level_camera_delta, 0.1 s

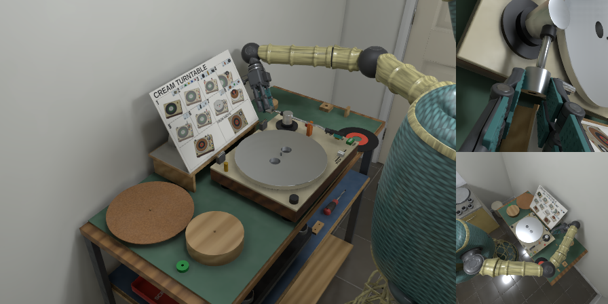R 139 892 1484, 23 68 -69, -53 -51 -68, 26. Base. Camera 1042, -1 60 80, 100 1 0

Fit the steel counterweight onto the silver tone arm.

R500498499500500500474 B500500500
